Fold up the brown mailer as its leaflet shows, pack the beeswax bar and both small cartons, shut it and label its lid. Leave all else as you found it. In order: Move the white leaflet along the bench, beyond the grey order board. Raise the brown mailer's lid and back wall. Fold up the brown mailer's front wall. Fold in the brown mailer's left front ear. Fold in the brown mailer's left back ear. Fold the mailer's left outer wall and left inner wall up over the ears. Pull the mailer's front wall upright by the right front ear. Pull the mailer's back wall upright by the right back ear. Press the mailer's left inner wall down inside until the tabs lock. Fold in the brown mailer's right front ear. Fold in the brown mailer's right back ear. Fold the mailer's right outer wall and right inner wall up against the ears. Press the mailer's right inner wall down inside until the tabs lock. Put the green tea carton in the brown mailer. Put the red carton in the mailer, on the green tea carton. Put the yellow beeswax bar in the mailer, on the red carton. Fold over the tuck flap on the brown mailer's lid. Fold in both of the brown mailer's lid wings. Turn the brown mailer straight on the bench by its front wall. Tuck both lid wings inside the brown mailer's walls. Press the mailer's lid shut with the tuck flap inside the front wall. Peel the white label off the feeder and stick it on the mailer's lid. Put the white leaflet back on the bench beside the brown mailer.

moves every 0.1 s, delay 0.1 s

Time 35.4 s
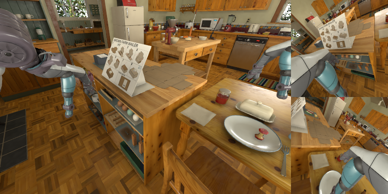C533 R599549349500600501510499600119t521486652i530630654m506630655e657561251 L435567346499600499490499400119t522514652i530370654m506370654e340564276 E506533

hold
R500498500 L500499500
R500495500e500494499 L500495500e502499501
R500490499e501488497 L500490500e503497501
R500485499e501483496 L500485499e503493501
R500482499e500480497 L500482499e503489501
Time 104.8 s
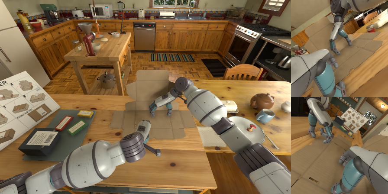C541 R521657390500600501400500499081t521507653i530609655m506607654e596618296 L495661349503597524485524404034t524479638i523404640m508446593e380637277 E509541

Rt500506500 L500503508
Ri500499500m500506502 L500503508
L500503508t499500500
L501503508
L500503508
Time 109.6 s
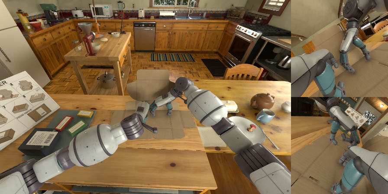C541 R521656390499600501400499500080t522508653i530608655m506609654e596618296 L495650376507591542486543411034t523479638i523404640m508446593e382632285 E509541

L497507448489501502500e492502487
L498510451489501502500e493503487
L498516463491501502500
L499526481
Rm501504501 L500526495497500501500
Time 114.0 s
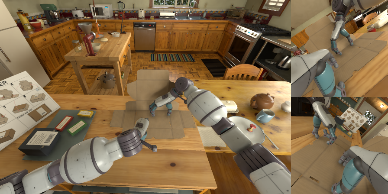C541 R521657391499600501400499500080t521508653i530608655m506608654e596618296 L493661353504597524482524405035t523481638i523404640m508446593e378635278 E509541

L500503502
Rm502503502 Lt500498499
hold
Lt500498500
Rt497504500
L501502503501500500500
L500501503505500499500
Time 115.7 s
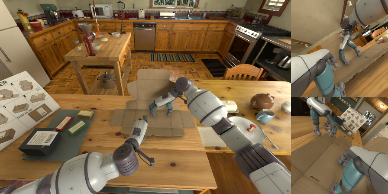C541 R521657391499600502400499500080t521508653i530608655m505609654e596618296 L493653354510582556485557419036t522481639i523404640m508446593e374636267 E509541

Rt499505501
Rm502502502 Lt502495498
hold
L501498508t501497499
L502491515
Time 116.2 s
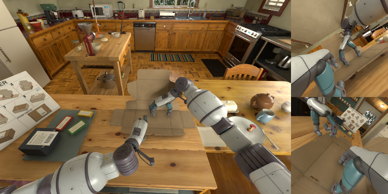C541 R521657391500600501400500500080t521508653i530608655m506608654e596618296 L493653354510582556485557419033t523478637i523404640m508446593e374636266 E509541

L502485522499500500500t501497500
L502486527497500500500
R502525499t500505500 L502490531495500500500e506492525
L501495533494499501500t501497501e507491527
Rt501505500 L501498533493500502500
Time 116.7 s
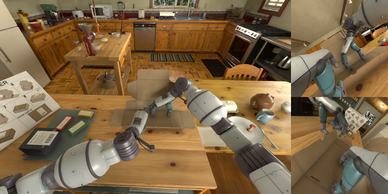C541 R521657391499600502400499500080t521508653i530608655m506609654e596618297 L493645364510585552484553417033t524478637i523404640m508446593e375634275 E509541

L501501532492500502500t500498501
Rt500505501 L501503531492500501500t500498501
R502524499 L501506530494500501500
L501509529
L501512528502500499500e504500505
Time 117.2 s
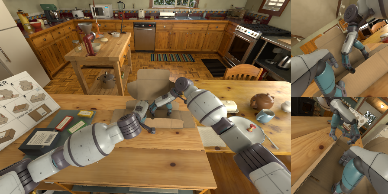C541 R521657391499600502400499499080t521508653i530608655m506609654e596618297 L493646376507591542483542411033t524478638i523404640m508446593e380631286 E509541

L501512522504500499500t499498500e502501500
R502524498m500502501 L501508513503500499500e500501499
R502523498
L500504505t499497500
Rm501501502
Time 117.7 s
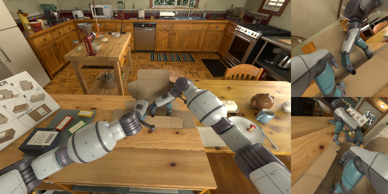C541 R521657391500600501400500499080t521508653i530608655m506609654e596618297 L494649383508589544484545412034t524480638i523404640m508446593e381631288 E509541

Rt501504500 L500505505
L500507504
L500509504
L500509505t499497500
L500509505
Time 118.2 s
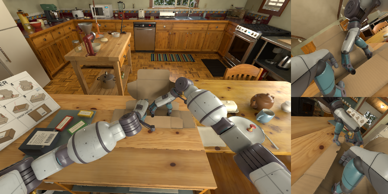C541 R521657391499600502400499499080t521508653i530608655m506609655e596618296 L494649383508589545484545412033t523479638i523404640m508446593e381631287 E509541

L500509505
L500510505
Lt499500501
Rm501501501 L500510505
R502524499t502504500 Lt500501502
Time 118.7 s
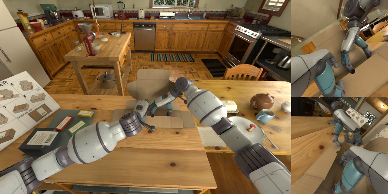C541 R521657391499600502400499499080t521508653i530608655m506609655e596618297 L494650383508589544484545412031t523477637i523404640m508446593e381631287 E509541

Rt502504501 L499510505t500502502
hold
L500511506t500503502
Lt499504502
hold
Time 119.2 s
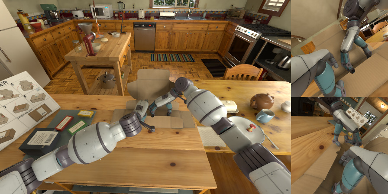C541 R521657391500600502400500499080t521508653i530608655m506609654e596618297 L494651383508589544484545412031t523476636i523404640m508446593e381631287 E509541

Rm501500501 L500510505t499505502
hold
Lt498505502
L500510505
L500511505t497506503
Rt503504500m501500502 Lt497507503
hold
Lt497508503
Lt496508503
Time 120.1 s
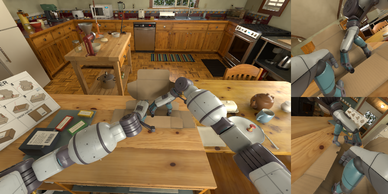C541 R521657391500600502400500499080t521508653i530608654m506609654e596618297 L494651383508589544484545412030t522476636i523404640m508446593e381632287 E509541

hold
L498511505
hold
Lt496508502
Rt503504501
hold
Lt496508502
Rm502499501
hold
L498506498499501501500t495508501
L496497485495502501500
L493490474493503500500
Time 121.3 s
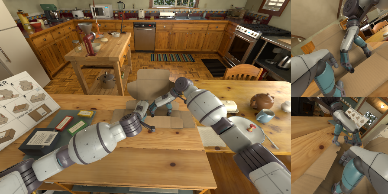C541 R521657391499600502400499499080t522508653i530608655m506609654e596618297 L494651383508589544484545412032t521477635i523404640m508446593e381632287 E509541

L487488468494502498500t499500500e477489490
R502523498m500500502 L477492468495500495500t500498499e467486481
Rt501505501 L463495473494498491500t505496501e454478470
L454501481494497489500t506496502e448470464
L452510491494497489500
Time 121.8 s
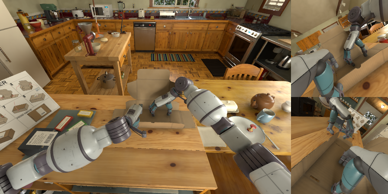C541 R521656390499600501400499498080t522507653i530608655m506608654e596618296 L484645366514593535486537408037t518482636i523404640m508446593e366625278 E509541

Rm500500501 L457520502494498489500
R503524498 L466523515493499489500
L479520527493502489500
L495514538492505489500
L507509542492508488500e503488526
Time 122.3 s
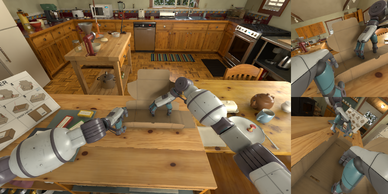C541 R521657391500600502400500499080t522507654i530608655m506608654e596618297 L465653368532591525494529404034t523479638i523404640m508446593e349611266 E509541

L515507538492510486500
Rt501505500 L520508530493510486500
Rt501505500 L525509522493510486500
L529509516494510487500
L533509510495508488500t501499501
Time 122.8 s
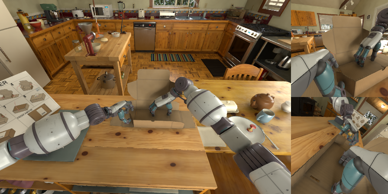C541 R521657391500600501400500498080t522507654i530608655m506608654e596618296 L472656382553584508485519403034t523479638i523404640m508446593e352606280 E509541

L520506505495505491500
L486498505494501494500
L455491508494497496500t501500500
Rt501505500 L444491510493494496500
L449496516493492496500e479470491
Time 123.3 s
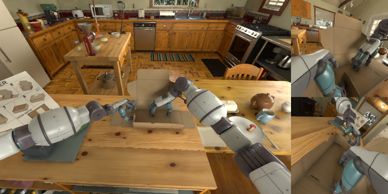C541 R521657390500600501400500498080t522508653i530608655m506609654e595618296 L476656385567574495479513403033t523479639i523404640m508446593e350598285 E509541

R502524499 L456500528492489497500
L470507537491490497500
L488513542492496497500
Rt501506501 L507514535494502497500
L523509515497504498500
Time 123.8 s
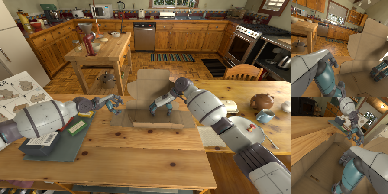C541 R521657391499600501400499499080t522507653i530608655m506608654e596618297 L454654397572569496494500400034t524479639i523404640m508446593e348592286 E509541

L526505494500507500500
L516502480502513502500
R502523498 L507501475503517501500
Rm500500502 L506501473503517501500
L512504473502511501500t499500500e496501494
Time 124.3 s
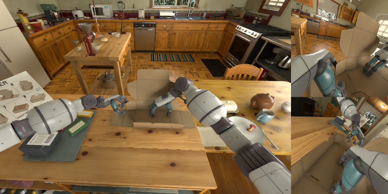C541 R521657391499600501400499498080t522507653i530608655m506608654e596618297 L463656395571568482476499403034t524479639i523404640m508446593e352598289 E509541

L522506475502501501500e494495496
L523507480502496500500i500502501e495494497
L515504490
Li500502500
Rt501506501 L501504503499500500500
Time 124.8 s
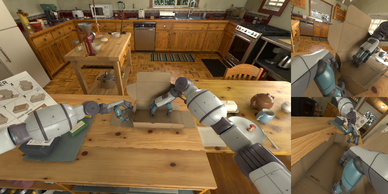C541 R521657391499600501400499498080t522508653i530608655m506608655e596618297 L471657383569570482471503404033t523479639i523405640m508446593e350596287 E509541

R502524499
Rt501507501
Li500499500
hold
Rm500501501 L504504502500497500500
Rt501507500 L510505501500492500500
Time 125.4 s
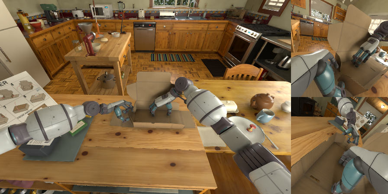C541 R521657391499600501400499498080t522507654i530608655m506608655e596618297 L471658383569570481471503404033t523479639i523405640m508446593e350596287 E509541

L515505499500489500500i500499500
L518506499501488500500t501500500e508527487
L520508500501487500500e516547478
L521509502501487500500
L524506503501491500500
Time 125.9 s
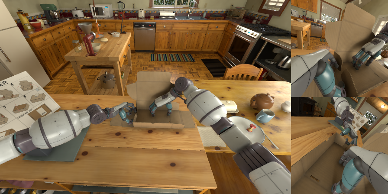C541 R521657391500600501400500498080t522508653i530608655m506609654e596618297 L478659382572570495489504401033t523479638i523405640m508446593e353605283 E509541

L516502503501496502500
L489495503501498508500
L465491504501500512500
L460490506502503512500
Rm500500502 L468493507503508510500
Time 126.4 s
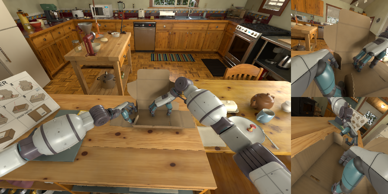C541 R521657391500600501400500498080t522508653i530609654m506609654e595618297 L476657383565576502496506400033t523479638i523405640m508446593e354610279 E509541

L478495508504512509500
L484496509504514508500
L488497509505516507500
L488497510505517506500
L490497510505518506500
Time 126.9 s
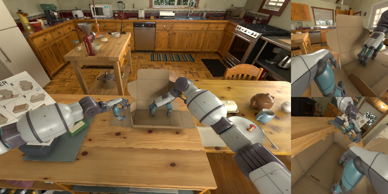C541 R521657391499600501400499498080t522508653i530608655m506609654e596618297 L464654385552585497474512404033t523479638i523404640m508446593e347594284 E509541

L491497510505517506500
L492498509505517506500
L491498508505518506500
L491499508505518506500
L491501507506517506500
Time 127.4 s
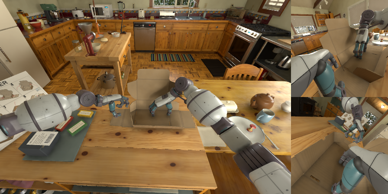C541 R521657391499600501400499498080t522508653i530608655m506609654e596618297 L458652388540591491444517419033t524479638i523404640m508446593e347588289 E509541

L491502505506517505500
L491503504506518504500e504501506
Ri501500501 L491506502506518503500
L491507501506518503500
L491510499506518503500
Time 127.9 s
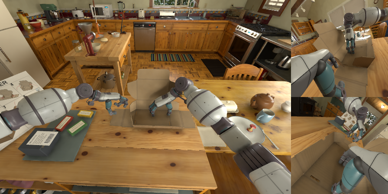C541 R521657391499600501400499498080t522508653i530608655m506608654e596618297 L453652389530595491422519441033t524479638i523404640m508446593e350589292 E509541

L490510499507518502500
L490512498507517502500
Ri500500499 L490511498507517502500
L491511497506518502500
Rm500500501 L491511497506518502500
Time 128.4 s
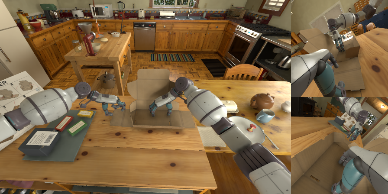C541 R521657391499600501400499498080t522508653i530608655m506609655e596618296 L448655387524597495407522471033t524479638i523404640m508446593e352592292 E509541

L491511498506518502500
L492510499505515502500e504500505
L496507501503508501500
L499504502
hold
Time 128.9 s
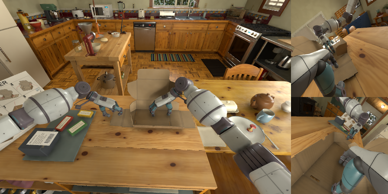C541 R521657391499600501400499498080t522508653i530608654m506609654e596618296 L443659384521598500402521503033t524479638i523404640m508446593e354594294 E509541

L501502503499500501500
hold
hold
L500503502
L500505502
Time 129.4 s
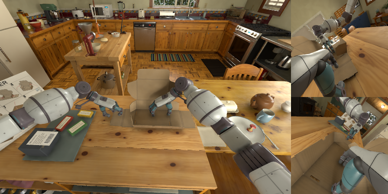C541 R521657391499600501400499498080t522508653i530608654m506609654e596618297 L443660384520598500402520503033t524479638i523404640m508446593e354594295 E509541

L500506503
L501507503
Ri499500501 L501506503
L500507503
L500507503
